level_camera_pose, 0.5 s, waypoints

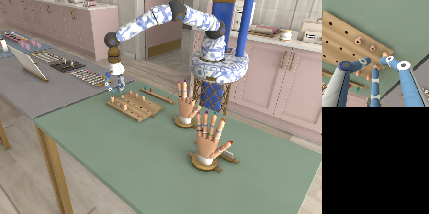R -215 523 1116, 2 100 0, -74 1 67, 26, tips 0 -21 147, 18 10 146, -18 10 147. Base. Camera 622, 1 49 87, 100 -2 0
R446631529502600500426501567026t500500500i500500500m500500500 B500500500

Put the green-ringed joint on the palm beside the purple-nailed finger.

R439636532500600500426500567026
